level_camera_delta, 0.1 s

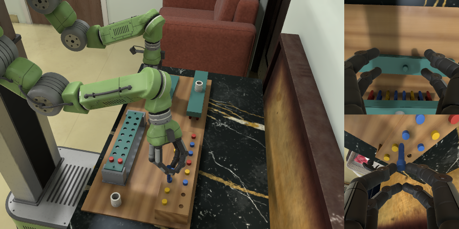R 23 713 533, 22 90 -37, 87 0 50, 11, tips 18 -14 146, 18 13 146, -18 8 144, -18 -6 143. L -54 774 1042, 0 100 0, 18 0 98, 71, tips 18 43 146, 18 -43 146, -18 -43 146, -18 43 146. Base. Camera 1597, 2 69 73, 100 -4 0

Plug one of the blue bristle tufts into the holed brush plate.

R456501532500500501489t500508497i500490496m500498499r500502499 L500500500500500500501t500501500i500500500m500499500r500500500
